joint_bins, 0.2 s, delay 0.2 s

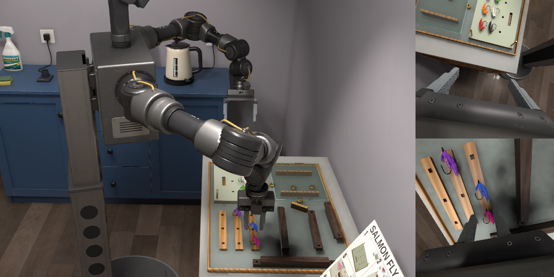R joints 94 65 -120 119 -65 -11 68, 384 -424 890, 0 1 -100, 95 -30 0, 36. L joints 93 33 -106 95 -56 19 50, 527 148 973, -12 -43 -90, -96 27 0, 110. Torso joints 795. Base. Camera -81 -1517 1850, 24 84 -48, 96 -26 1

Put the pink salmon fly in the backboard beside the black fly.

127 130 128 126 129 128 124 85 128 128 128 128 128 128 128 255 128 128 128 128
